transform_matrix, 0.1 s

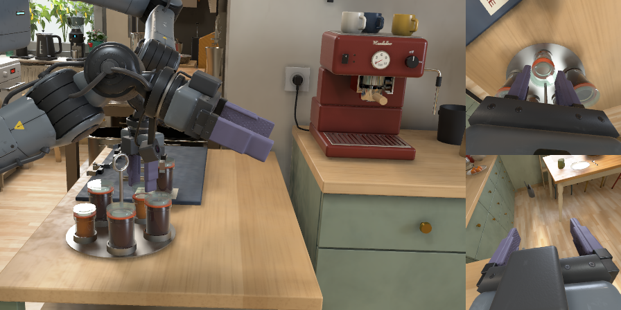R 526 -291 1134, 93 -9 -36, -10 -100 1, 94. L 297 181 898, 0 0 -100, 76 -65 0, 45. Base. Camera 472 -960 1302, 2 96 -28, 100 -1 4
right matrix: 0.358 -0.098 0.928 0.526 -0.030 -0.995 -0.093 -0.291 0.933 0.005 -0.360 1.134; gripper: 0.094
left matrix: 0.651 0.759 -0.003 0.297 0.759 -0.651 0.003 0.181 0.000 -0.005 -1.000 0.898; gripper: 0.045
base: 0.000 0.000 0.000

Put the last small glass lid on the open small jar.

left matrix: 0.653 0.757 -0.003 0.298 0.757 -0.653 0.004 0.181 0.001 -0.004 -1.000 0.896; gripper: 0.041
